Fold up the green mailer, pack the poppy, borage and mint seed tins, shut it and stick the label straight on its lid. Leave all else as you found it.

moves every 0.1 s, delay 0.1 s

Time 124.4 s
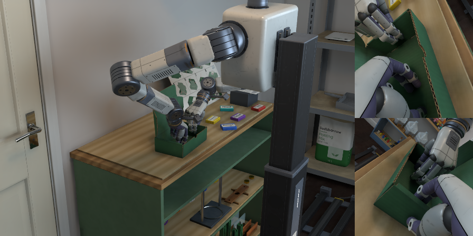C522 R518711744484597482455477414004t511539622i522558624m507557623r490544556l478541551e611653769 L501714710491599496469493405032t515476624i525428626m506429625r490460566l478461560e453616637

L502461496501500507500i500503500e492480495
L505451494505499508500i499500499e492480487
L504457489506496505500i498499499e494488475
L499471484506492498500e498496464
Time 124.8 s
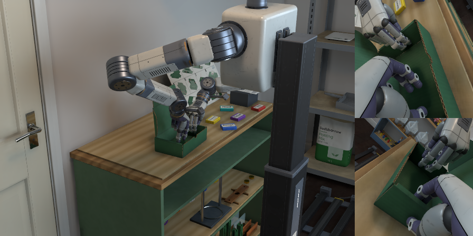C522 R518711744484597482455477414004t511539622i522558624m507558623r490544556l478541551e611653769 L502699706482598499471494405031t515476624i525431626m506429625r490460566l478461560e450610631

L495484480505489492500
L491491479505487487500
L491495477505486486500
L491497477505486486500
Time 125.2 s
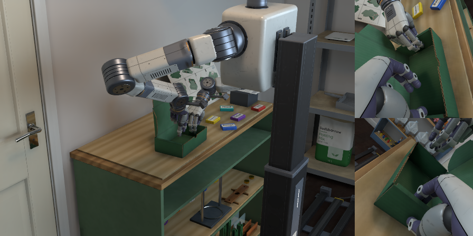C522 R518712744485597482455477414004t511539622i522558624m507558623r490544556l478541551e611653769 L501692698494600504486504401031t515476624i523430626m506429625r490460566l478461560e452610612

L491498478505486486500
L489499480506486485500
L488500481506486485500
L487502483505486485500
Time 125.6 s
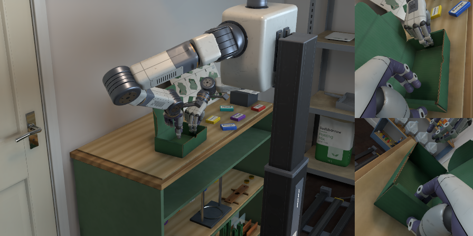C522 R518712744485597482455477414004t511539622i522558624m507558623r490544556l478541551e611653769 L499691690509599512505511401031t515476624i523430626m506429625r490460566l478461560e457610596

L488503486505486486500
L488504488505486486500
L488504490506486486500
L486505491506486485500
